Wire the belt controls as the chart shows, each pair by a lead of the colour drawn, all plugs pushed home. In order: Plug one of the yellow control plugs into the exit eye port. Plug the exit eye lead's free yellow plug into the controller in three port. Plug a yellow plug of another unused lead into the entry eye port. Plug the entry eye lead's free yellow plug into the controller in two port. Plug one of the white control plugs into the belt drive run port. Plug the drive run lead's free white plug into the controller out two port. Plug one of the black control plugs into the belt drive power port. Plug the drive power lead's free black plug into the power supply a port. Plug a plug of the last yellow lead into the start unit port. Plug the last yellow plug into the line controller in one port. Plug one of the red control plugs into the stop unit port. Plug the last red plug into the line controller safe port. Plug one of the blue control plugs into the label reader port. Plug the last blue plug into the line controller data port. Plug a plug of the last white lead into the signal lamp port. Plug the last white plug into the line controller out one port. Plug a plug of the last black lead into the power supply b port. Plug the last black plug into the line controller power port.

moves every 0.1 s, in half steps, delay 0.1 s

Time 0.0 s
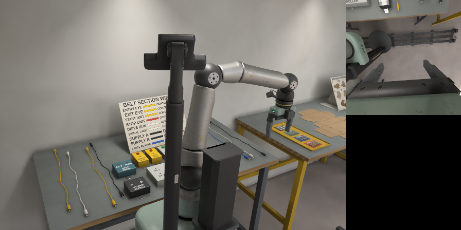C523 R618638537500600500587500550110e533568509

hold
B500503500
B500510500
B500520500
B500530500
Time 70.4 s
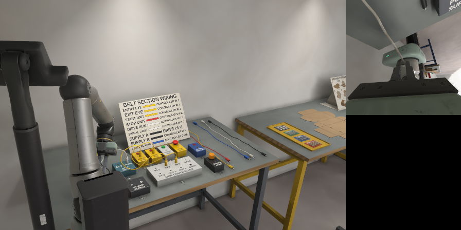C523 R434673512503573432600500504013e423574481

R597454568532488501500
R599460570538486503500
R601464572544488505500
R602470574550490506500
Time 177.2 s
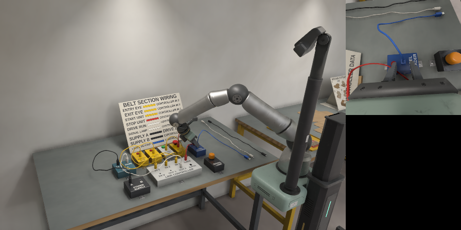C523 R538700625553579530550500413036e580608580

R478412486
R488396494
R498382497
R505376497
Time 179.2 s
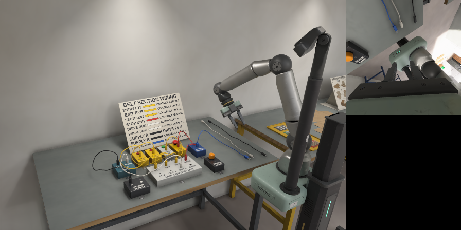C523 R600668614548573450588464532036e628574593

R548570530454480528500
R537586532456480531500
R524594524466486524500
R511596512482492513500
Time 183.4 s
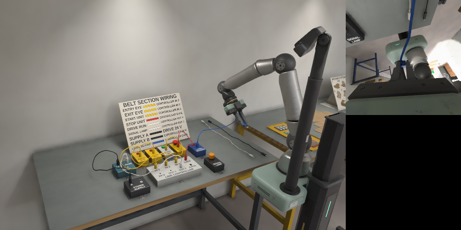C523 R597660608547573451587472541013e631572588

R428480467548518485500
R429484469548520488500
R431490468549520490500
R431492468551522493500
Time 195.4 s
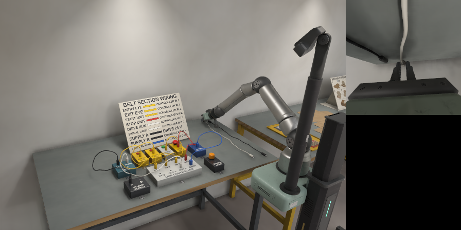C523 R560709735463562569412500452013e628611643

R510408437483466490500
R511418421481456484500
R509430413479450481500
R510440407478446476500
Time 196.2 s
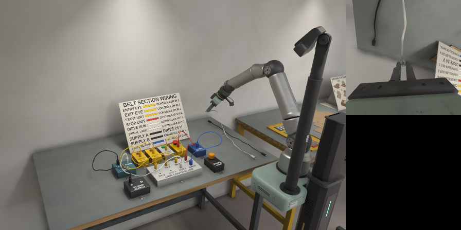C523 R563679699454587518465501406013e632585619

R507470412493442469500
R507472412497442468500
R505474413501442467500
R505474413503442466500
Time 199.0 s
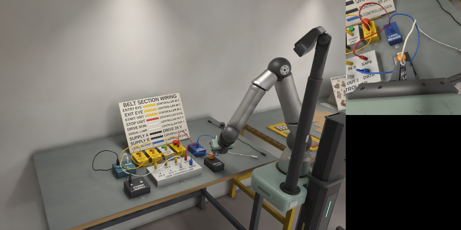C523 R562695589485579559597500525013e618574573

hold
R500502500
hold
hold
hold
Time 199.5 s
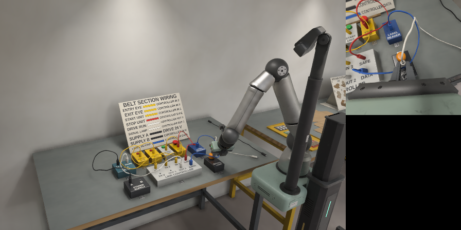C523 R562697589485579559597500525013e617575573

R501510502e491506509
R501520502
R501522502
R502518499
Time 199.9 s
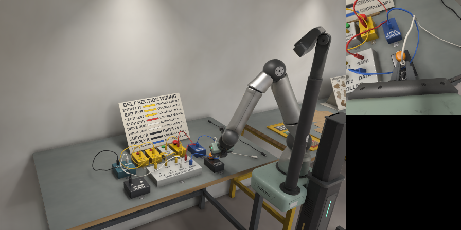C523 R562700589485579559597500525013e614577574

R500516500
R500516500
R500514500
R500516500
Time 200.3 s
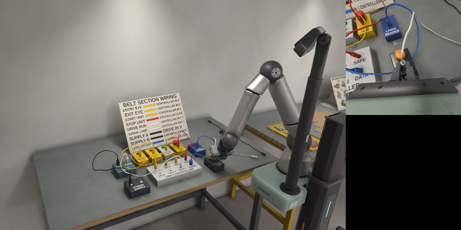C523 R562703589485579560597500525013e611578574

R500520500
R500524500
hold
hold
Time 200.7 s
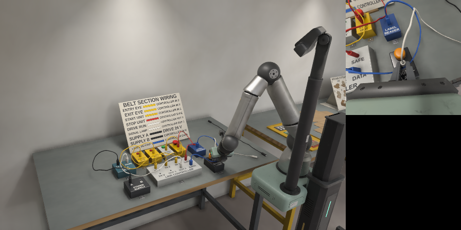C523 R562705589485578561597500525013e609579574

R500508500
R500504500
R500502500
hold
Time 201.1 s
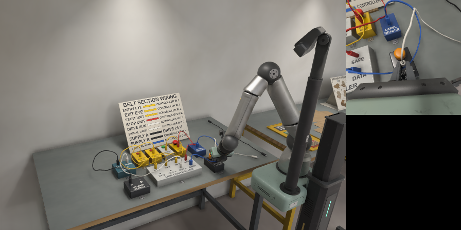C523 R562705589485579560597500525013e610579574

hold
R500502500500500500523
hold
hold
hold
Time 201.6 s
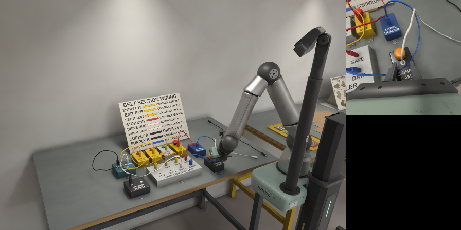C523 R562705589485579560597500525036e609579574

R502494496
R504484488
R505462479
R506436474
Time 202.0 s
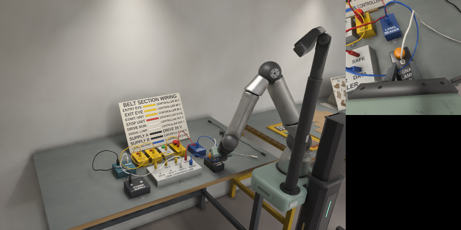C523 R563702587485579560597500525036e614577573

R506410477
R505392487
R502384496
R502382499
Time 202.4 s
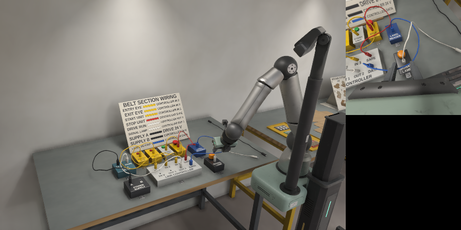C523 R564681583485579560597500525036e635569569

R510394508495500496500
R527418520489498491500
R541444534484498484500
R552468542478498479500
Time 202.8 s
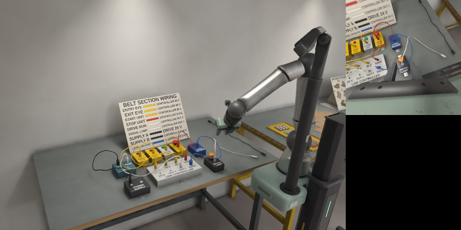C523 R568660586488583555596497526036e655566564

R558486545474496477500
R559498546471494476500
R561506545466492475500
R561512548462492473500
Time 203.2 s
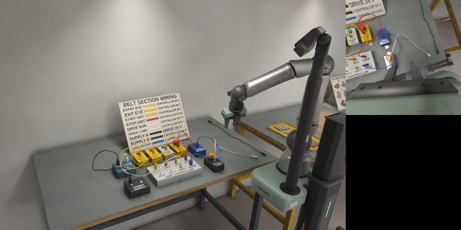C523 R581657596502593535594486531036e662566563

R562516547458492471500
R563522548453490472500
R566530552449490472500
R568538552446490472500
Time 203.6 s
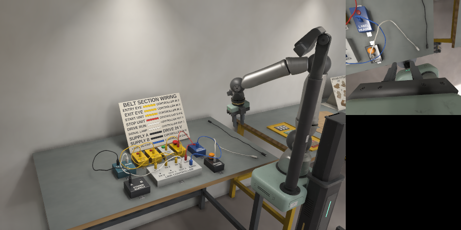C523 R595661607521598502588480544036e654566569

R567550553443490471500
R566560552440490474500
R561574548439490479500
R553590541441492483500
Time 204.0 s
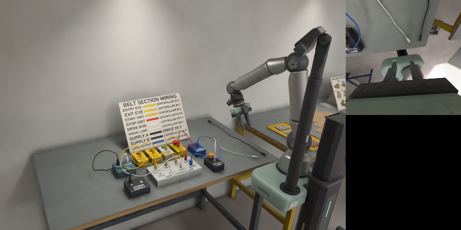C523 R610673618540583463581487558036e633572591

R539596531452496485500
R523596518466498490500
R510582508482498495500
R504560502494498499500
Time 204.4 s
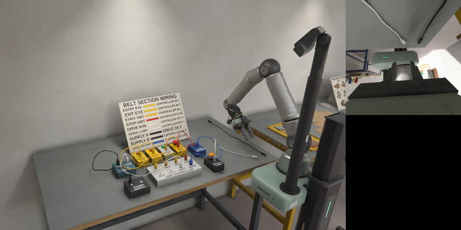C523 R617694624549562439578500562036e618588613

R500538500
R500520500
R498508501
R500502500
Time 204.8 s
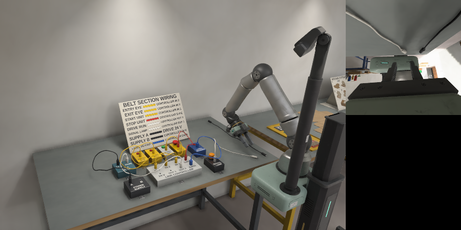C523 R617701624549562439578500563036e616591616

hold
hold
R512510486500478500490
R526522474499456498500
R527528469499452498500
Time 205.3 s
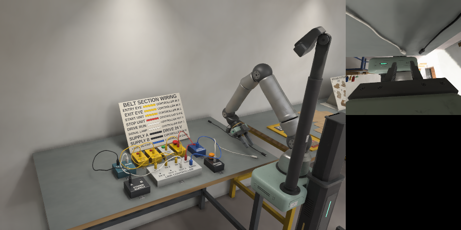C523 R619703622556562445570500571026e613591614

R523528474500456500500
R517530483500466500500
R511530488500478500500
R505528494500488500500
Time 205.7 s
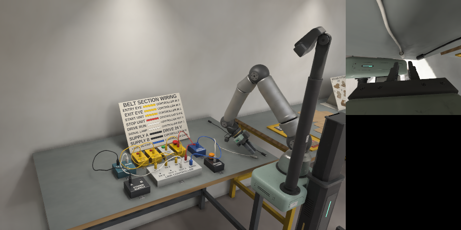C523 R624710617570561463546500589026e608592611

R502524499
R500520500
R500512500
R500506500
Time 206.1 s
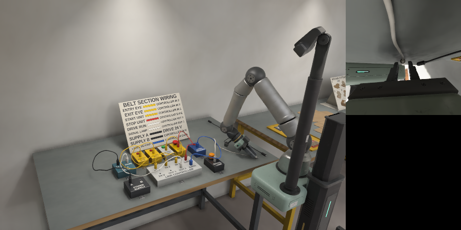C523 R624715617571561466543500590026e606595612

hold
hold
hold
R500500500500500500474
hold
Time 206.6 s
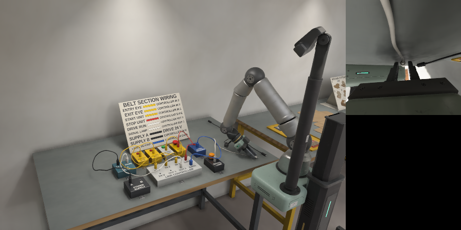C523 R624715617571561466543500590026e606595612

hold
hold
R500490500
R500472500
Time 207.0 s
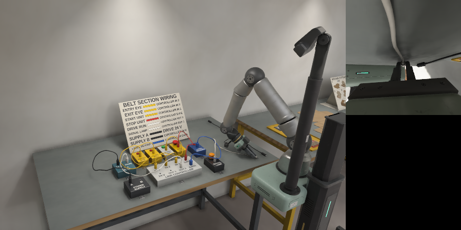C523 R624715617571561466543500590012e606594612

R500444500
R500410500
R502386499
R500376497
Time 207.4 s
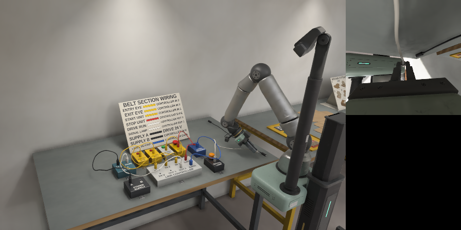C523 R624699617571562466543500590012e617583603

R499374498
R494372499
R475384488504502499500
R444404473512502504500
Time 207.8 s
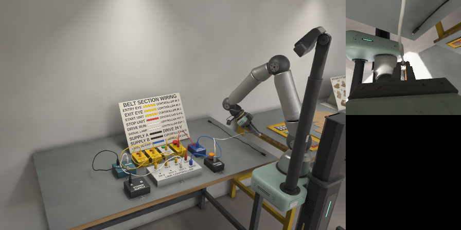C523 R623672616570562466543500590012e631572590

R418428463523504508500
R398450456531506513500
R388466452536506516500
R386478448539508521500
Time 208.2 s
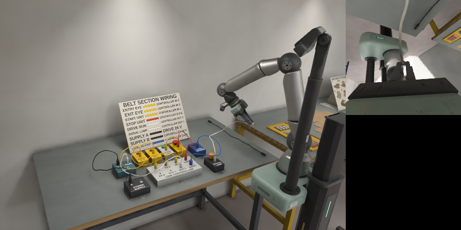C523 R604657608564573478547485587012e634570581

R383484448544512528500
R380488447546514531500
R380492447546514534500
R380496447545516537500
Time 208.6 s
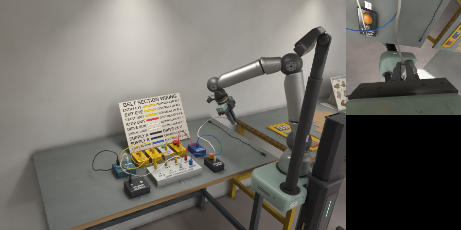C523 R578654596547588501559468574012e632570575

R380498447545516539500
R377502447543516543500
R376504448539516546500
R376506448538516547500
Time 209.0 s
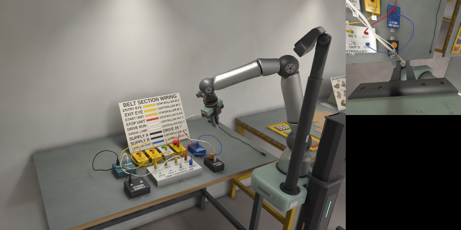C523 R552653585521594528577467555012e624572571

R376510448532516546500
R377516447527514545500
R379522450524510542500
R379530450522508538500
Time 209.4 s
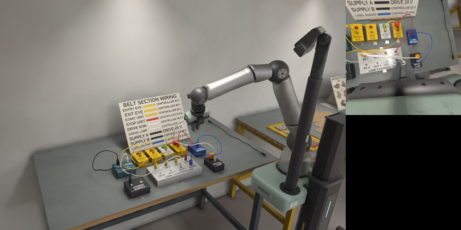C523 R525655573495588548591484538013e610579563

R394552457516506533500
R418580467511504522500
R449600480506502513500
R477614492
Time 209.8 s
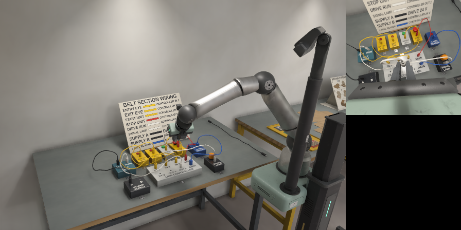C523 R504669564481580558594498533013e595591555

R496608501
R500590503
R500566500
R500548500
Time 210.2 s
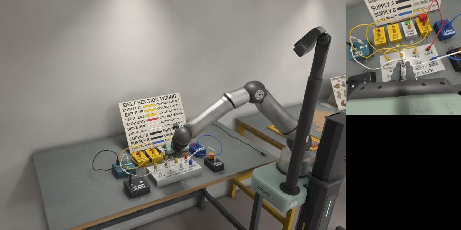C523 R503690564480579558594499533013e588598553

R501532502
R500520500
R502510499
hold
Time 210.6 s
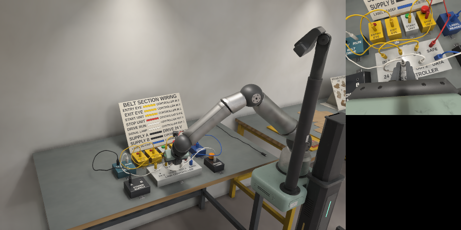C523 R503697564480579558594500533013e587600552

R500502500
hold
hold
hold
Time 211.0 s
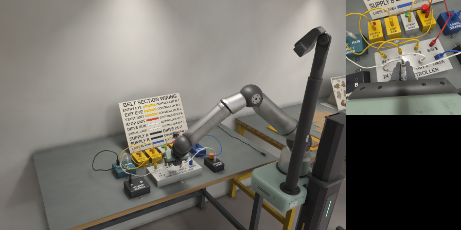C523 R503697564480579558594500533013e587600552

R499510498498500501500
R500520497497500502500
R502522499
R500518500
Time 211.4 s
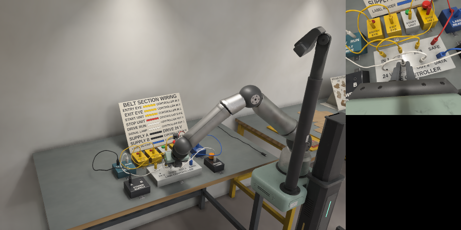C523 R503700564479580557594501533013e586601552

R500516500
R500514500
R500514500
R499518498
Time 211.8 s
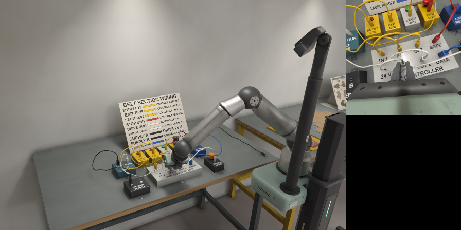C523 R503703564479579557594501533012e585602551

R499520498
R499524498
hold
hold
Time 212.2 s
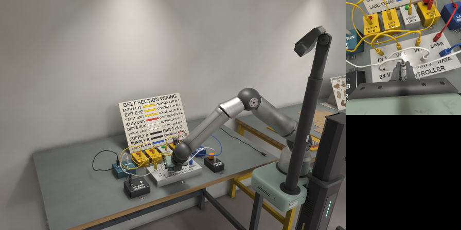C523 R503705564479579558594501533013e584603550

R499508498
R499504498
R499502498
hold
hold
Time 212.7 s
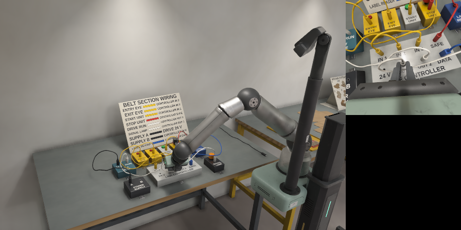C523 R503705564480579557594501533013e584603551

R499502498498498501523
hold
hold
hold
R500494497
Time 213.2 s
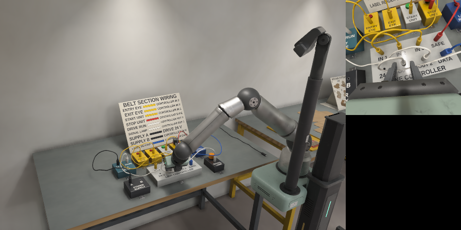C523 R503705563479580557594501534036e584603551

R503484490
R507464483
R512440475
R510422476
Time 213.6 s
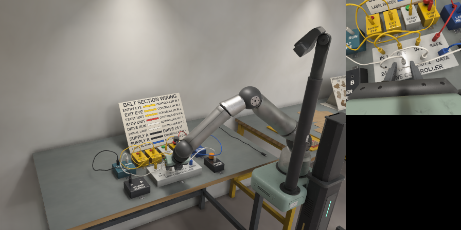C523 R504699561479580557594501534036e588599550

R504412485
R501402494
R502388499
R517388510499502498500
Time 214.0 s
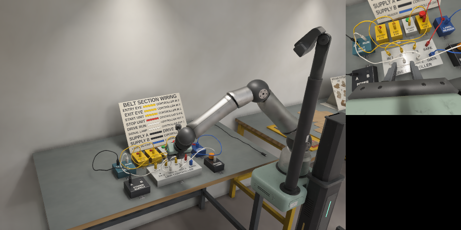C523 R505678558478580556594501534036e596590552

R544402525492502496500
R571428538483500493500
R592456550473498490500
R602478555464498486500
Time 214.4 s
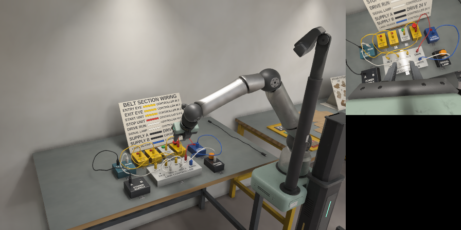C523 R517659564482585549594501534036e613577561

R608490556457500484500
R605498556456500482500
R602502555453498482500
R601504554453496482500
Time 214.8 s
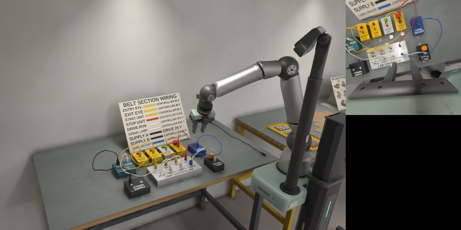C523 R540657576492598519594501535036e632569570

R602506555453496482500
R605510556453496479500
R606514557453496479500
R606516557455496481500
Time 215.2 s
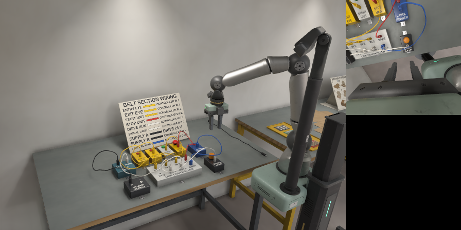C523 R563658589506599484593501538036e641568574

R607518559457496481500
R607522559460494482500
R609524561463492482500
R609528561467492481500
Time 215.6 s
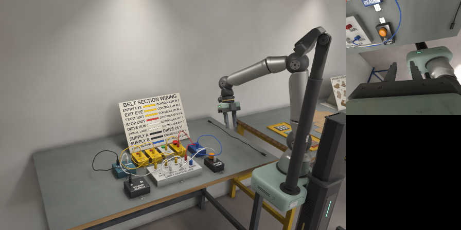C523 R587662601519587455591501541036e640569582

R607532559471494484500
R607536559474492484500
R607540559478492486500
R604546557482492488500
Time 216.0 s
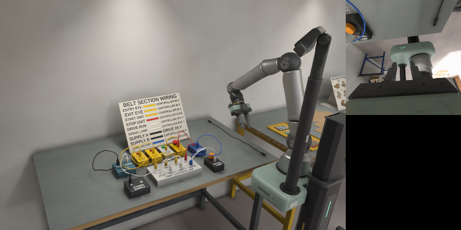C523 R610669614531573439589501546036e635572594

R600554555486492490500
R593568552489494491500
R584582546493494493500e470544575
R564592536495494496500
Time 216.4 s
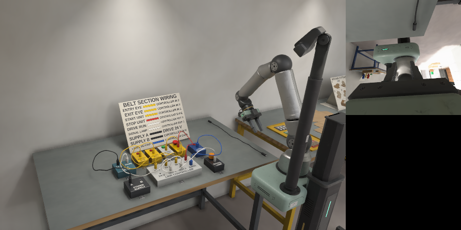C523 R631682626537564433587501549036e630580609

R537594521498496497500
R518582512
R508560504502498499500
R503538500
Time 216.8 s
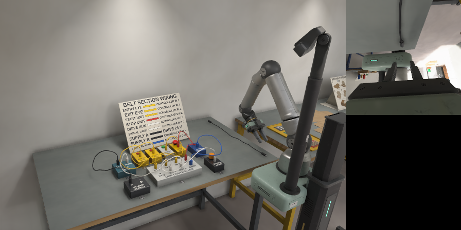C523 R639700630540561432586501551036e625589621

R500522500
hold
R500502500
hold
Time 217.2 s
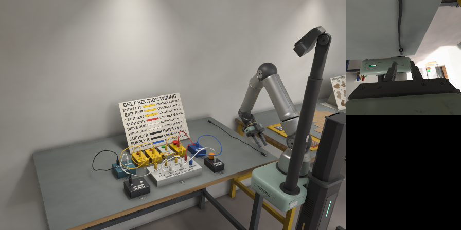C523 R639704630540562433586500552036e624591623

hold
R504516488500498500490
R508534477
R507540478
R504538488
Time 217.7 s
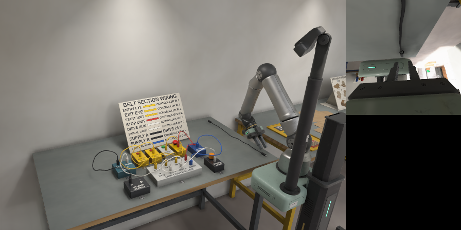C523 R640709626541562433585500552026e622593625

R501532494
R500522497
R500510500
R500504500
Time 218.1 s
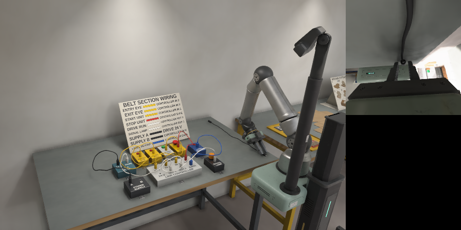C523 R640715625541562433585500552026e621597627

hold
R500500500
R500500500500498500474
hold
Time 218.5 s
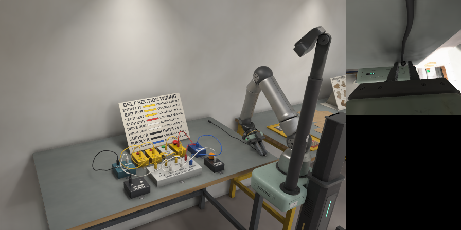C523 R640715625542562433585500553024e621597627

hold
hold
R500498500
R500484500
